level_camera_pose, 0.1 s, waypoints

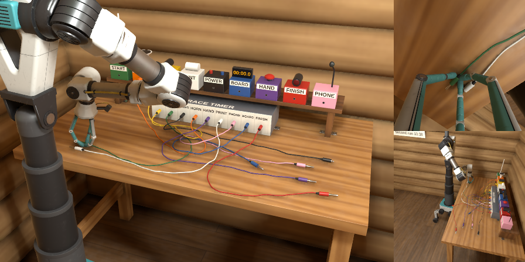R -445 847 1481, -18 97 13, -24 9 -97, 5, tips 0 -15 198, 3 4 195, -4 5 197. Base. Camera 856, 0 47 88, 100 1 0
R389712620482597513476509403005t500500500i500500500m500500500 B500500500

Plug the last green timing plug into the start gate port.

R390708623482598512476508403022t500524492i481487490m519480489
